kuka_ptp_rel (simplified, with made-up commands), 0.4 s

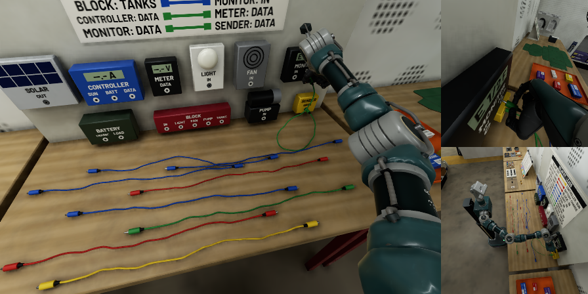R joints 81 43 -57 49 29 -82 98, 734 -503 172, 44 0 -90, 0 -100 0, 2, tips 21 34 106, 20 56 109, 6 46 62, -10 44 56, -22 42 51. Torso joints 656. Base. Head -12 45. Camera 134 -22 519, 69 -15 -71, -21 -98 0

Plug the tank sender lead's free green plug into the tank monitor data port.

PTP_REL {A1 1.39, A2 -0.73, A3 0.17, A4 -1.79, A5 -0.21, A6 -0.01, A7 -1.31}
GRIP(0.0)
SET_thumb({thumb_x -0.3, thumb_y 1.9, thumb_z 0.0})
SET_index({index_x 0.7, index_y -2.0, index_z -2.6})
